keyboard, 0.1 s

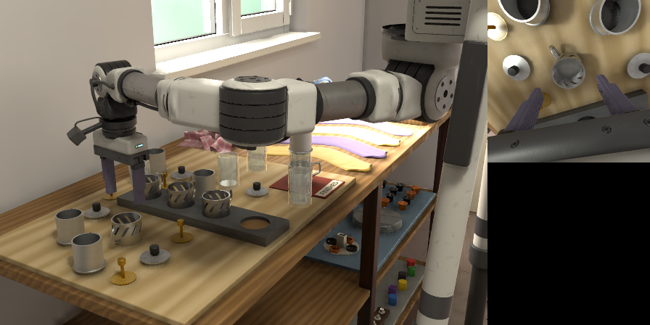R -242 423 1040, 0 100 0, -76 0 65, 77. Base. Camera 540, -1 33 94, 100 2 0

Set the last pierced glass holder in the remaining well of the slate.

B 1 1 0.0
